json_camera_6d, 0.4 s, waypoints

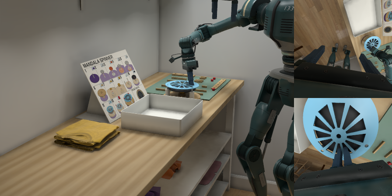R 227 -75 2264, 13 98 16, -16 -14 98, 7. L 326 -342 1870, 0 96 28, -52 -24 82, 110. Base. Camera 668, 0 -96 -28
{"right": {"position": [0.227, -0.075, 2.264], "rotation": [-0.979, 0.155, -0.134, -0.155, -0.137, 0.978], "gripper": 0.007}, "left": {"position": [0.326, -0.342, 1.870], "rotation": [-0.855, 0.141, -0.498, -0.518, -0.239, 0.821], "gripper": 0.110}, "base": [0.000, 0.000, 0.000]}

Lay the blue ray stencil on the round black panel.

{"right": {"position": [0.227, -0.069, 2.265], "rotation": [-0.979, 0.154, -0.134, -0.155, -0.137, 0.978], "gripper": 0.000}, "left": {"position": [0.326, -0.342, 1.870], "rotation": [-0.855, 0.141, -0.499, -0.518, -0.239, 0.821], "gripper": 0.110}, "base": [0.000, 0.000, 0.000]}
